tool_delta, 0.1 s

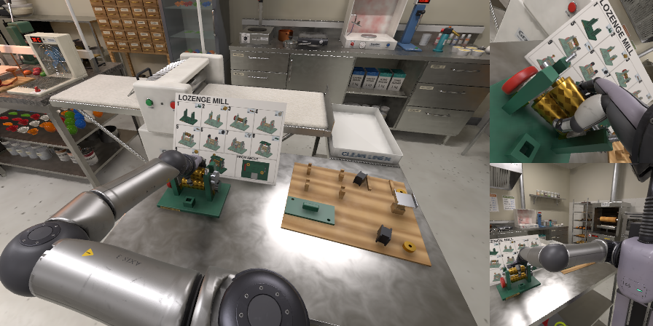R -170 512 542, 2 99 17, 19 -17 97, 52, tips 12 7 104, 18 72 105, 3 72 105, -10 72 102. Base. Head -78 40. Camera 603, 0 64 76, 100 0 0

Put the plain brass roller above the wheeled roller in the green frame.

R500500500500499500499t500500500i500500500m500500500r500500500 B500500500
